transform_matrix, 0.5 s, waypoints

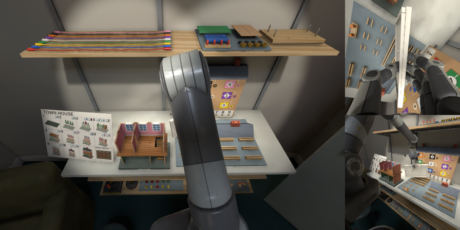R 658 -162 213, 15 -9 -98, 98 17 13, 3, tips 0 -14 175, 30 13 177, 0 13 178, -30 13 178. Base. Camera 18 132 890, 68 -21 -70, -30 -96 0
matrix: -0.160 0.976 0.147 0.658 0.980 0.174 -0.091 -0.162 -0.115 0.130 -0.985 0.213; gripper: 0.003; thumb: 0.000 -0.014 0.175; index: 0.030 0.013 0.177; middle: 0.000 0.013 0.178; ring: -0.030 0.013 0.178
base: 0.000 0.000 0.000

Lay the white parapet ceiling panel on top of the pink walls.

matrix: -0.611 0.788 -0.078 0.555 0.760 0.556 -0.336 -0.109 -0.221 -0.264 -0.939 0.227; gripper: 0.000; thumb: 0.000 0.007 0.165; index: 0.030 0.003 0.174; middle: 0.000 0.001 0.173; ring: -0.030 0.002 0.173
